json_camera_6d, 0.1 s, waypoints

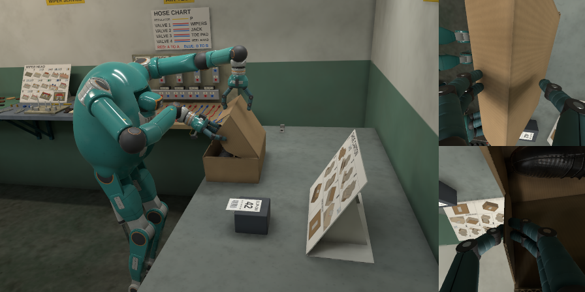R 20 -38 1526, 88 47 -3, 26 -42 87, 0, tips 0 -14 145, 12 2 145, -12 3 145. L 81 -179 1655, -1 93 37, 98 8 -17, 90, tips 0 53 146, 12 -54 146, -12 -54 146. Base. Camera 735, -6 -93 -37
{"right": {"position": [0.020, -0.038, 1.526], "rotation": [-0.392, 0.777, 0.494, 0.257, -0.423, 0.869], "gripper": 0.000, "thumb": [0.000, -0.014, 0.145], "index": [0.012, 0.002, 0.145], "middle": [-0.012, 0.003, 0.145]}, "left": {"position": [0.081, -0.179, 1.655], "rotation": [0.189, -0.361, 0.913, 0.982, 0.084, -0.170], "gripper": 0.090, "thumb": [0.000, 0.053, 0.146], "index": [0.012, -0.054, 0.146], "middle": [-0.012, -0.054, 0.146]}, "base": [0.000, 0.000, 0.000]}

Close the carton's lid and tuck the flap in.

{"right": {"position": [0.018, -0.039, 1.526], "rotation": [-0.394, 0.779, 0.489, 0.245, -0.423, 0.872], "gripper": 0.001, "thumb": [0.000, -0.015, 0.144], "index": [0.012, 0.004, 0.145], "middle": [-0.012, 0.005, 0.145]}, "left": {"position": [0.082, -0.172, 1.656], "rotation": [0.206, -0.365, 0.908, 0.979, 0.062, -0.197], "gripper": 0.088, "thumb": [0.000, 0.053, 0.146], "index": [0.012, -0.052, 0.147], "middle": [-0.012, -0.052, 0.146]}, "base": [0.000, 0.000, 0.000]}
